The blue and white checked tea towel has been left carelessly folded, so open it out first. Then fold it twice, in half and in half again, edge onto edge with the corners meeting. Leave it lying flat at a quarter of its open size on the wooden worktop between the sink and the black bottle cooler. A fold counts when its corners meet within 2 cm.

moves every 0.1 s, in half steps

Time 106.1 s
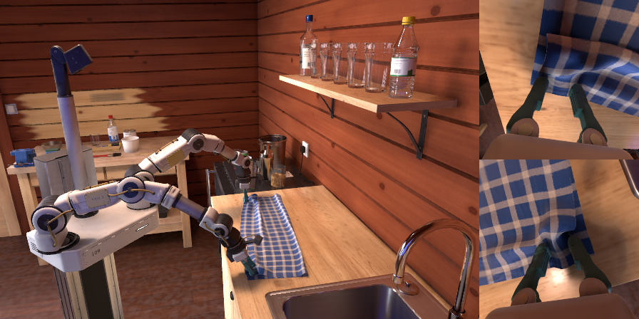C518 R505685513549587501500500400026e408608520 L504686658506600500500500400030e447594614

R497500490 L497498510
R497500490 L497498508
hold
hold
hold
hold
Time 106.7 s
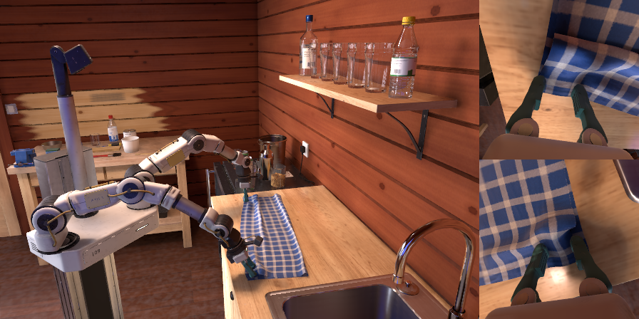C518 R505685512549587501500500400031e408608519 L504686659506600500500500400037e447595615

R496500502500500500510 L498498496500500498508
R497500508500500500521 L497498492500500498515
R497500512 L497500490
R497500512 L497500490
R497500508 L497500492
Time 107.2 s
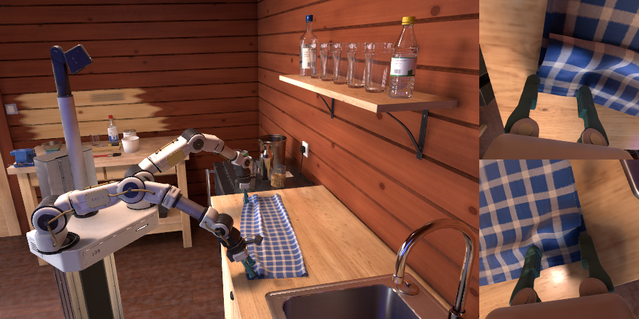C518 R505685514549587500500500400052e408608520 L504686658507600500500500400052e447594614

R497502506500500500490 L498500496500500500490
R497502506500500500490 L497500494
R497502510500500500490 L497500490500500500490
R497500514 L497500486
R497502514500500500490 L497500484500500500490
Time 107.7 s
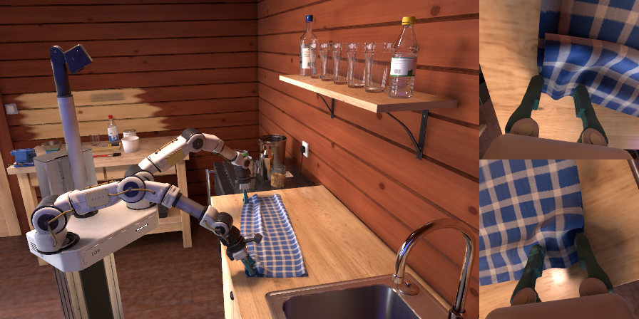C518 R505685515549587500500500400042e408608522 L504686656507600500500500400042e447593614

R497502514500500500490 L499502484500500500490
R497502516500500500490 L499502484500500500490
R497502516500500500490 L498502482500500500490
R498502518500500500490 L496502482500500500490
R497502510500500500490 L497502488500500500490
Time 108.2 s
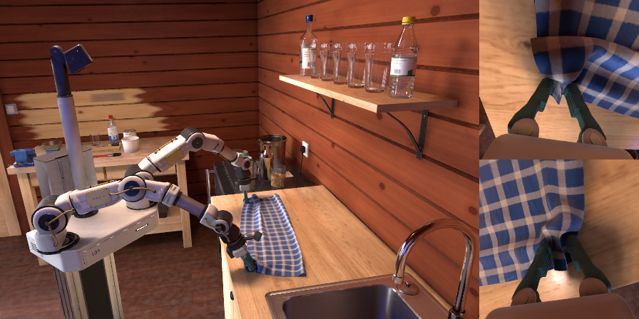C518 R505685520549587500500500400016e408608524 L504686652507600500500500400013e447591612

R499502506500500500490 L497502494500500500492
R498500500500500500494 L498500498500500500494
R498498500502500500495 L498498498
hold
hold
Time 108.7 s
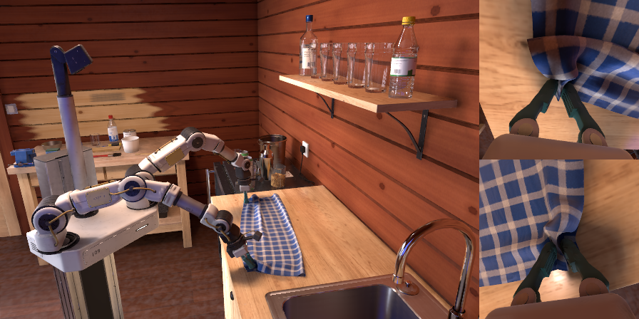C518 R505685520549587500500500400005e408609524 L504686652507600500500500400005e447591611

hold
R496500500500500500490
R498496500 L498494500
R500488498 L500486498504500498500
R504476500502500500500 L504470498508500495500
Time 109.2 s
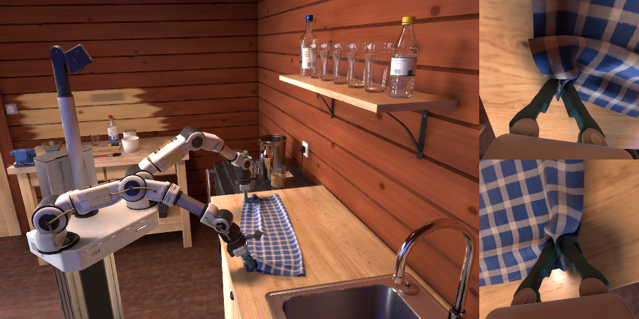C518 R505684520549587500500500400003e408608524 L504685652507600501500501400005e447590611

R510456499504500498500 L510450497509500491500
R516438501503498494500 L516432499511500487500
R520422500501498492500 L524418500513500485500
R526412500501498488500 L532410499513500483500
R530412499501500484500 L536410499511500483500
